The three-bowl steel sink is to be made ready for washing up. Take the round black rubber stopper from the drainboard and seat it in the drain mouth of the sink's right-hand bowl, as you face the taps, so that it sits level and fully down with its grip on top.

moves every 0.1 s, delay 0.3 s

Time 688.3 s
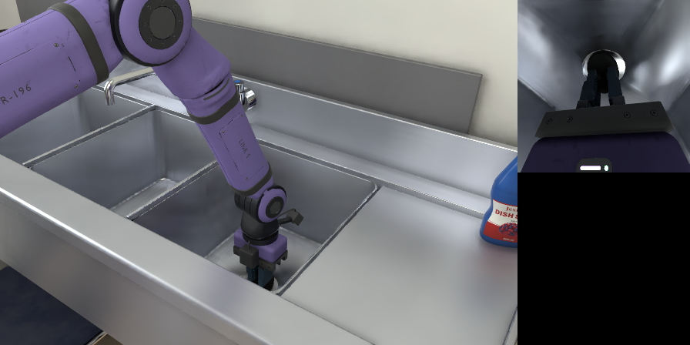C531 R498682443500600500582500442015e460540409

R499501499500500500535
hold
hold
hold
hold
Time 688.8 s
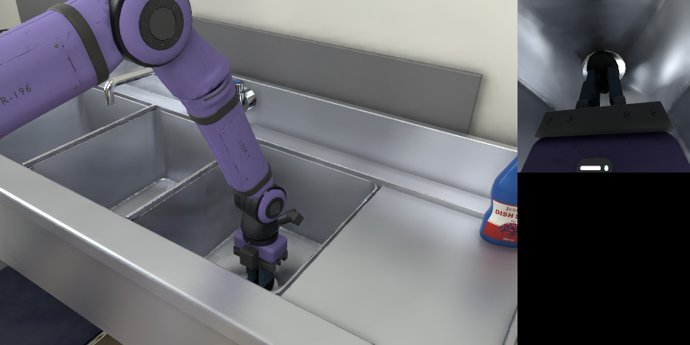C531 R498682443500600500582500442028e460541409

hold
R499494500
R499485500
R499474499
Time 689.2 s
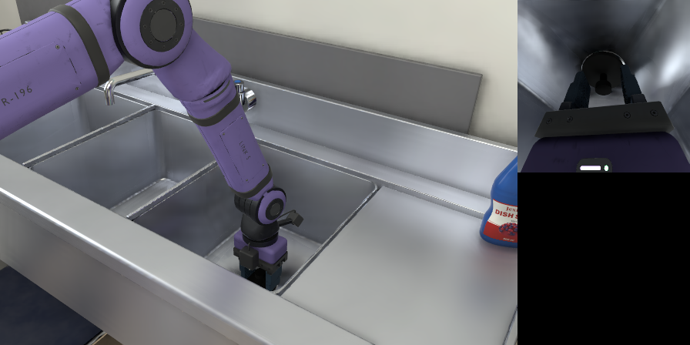C531 R498682443500600500582500442050e460541409

R499465499
R499458500
R500452500
R499448499
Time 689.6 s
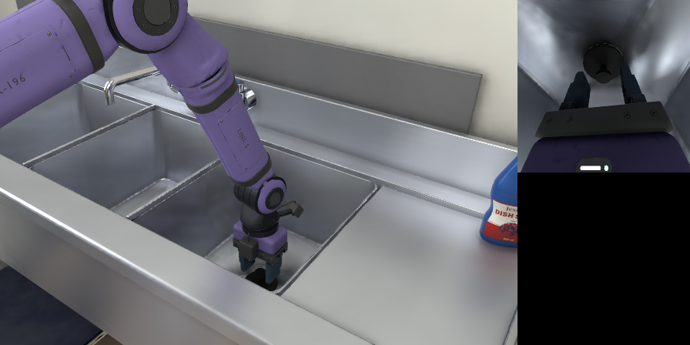C531 R498675443500600500582500443050e459536408

R499447499
R499447500
R499447500
R499450500500500501500
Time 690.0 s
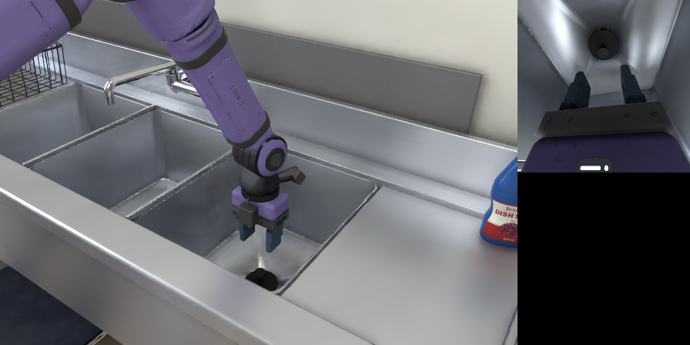C531 R498654443500600500582500443050e454520403

R500453500
R499461499
R499469499
R499481500
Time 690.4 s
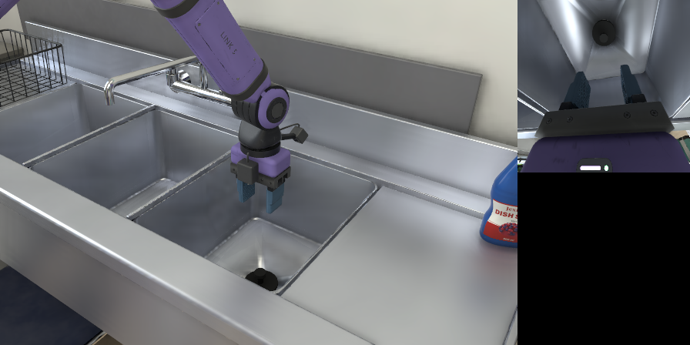C531 R498632443500600500582500443050e447505397

R499492500
hold
hold
hold
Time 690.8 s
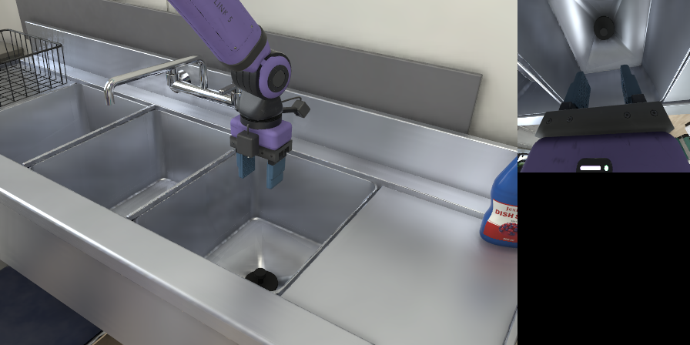C531 R498621443500600500582500443050e443497393

hold
hold
hold
hold
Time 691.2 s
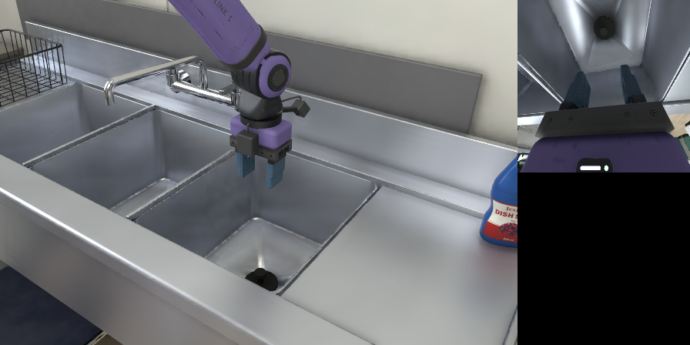C531 R498621443500600500582500443050e443497393

hold
hold
hold
hold
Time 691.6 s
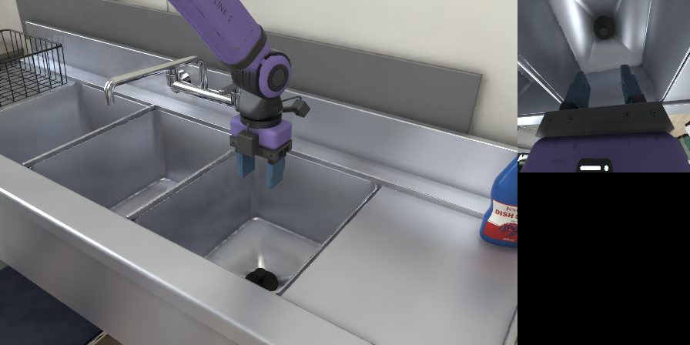C531 R498621443500600500582500443050e443497393

done
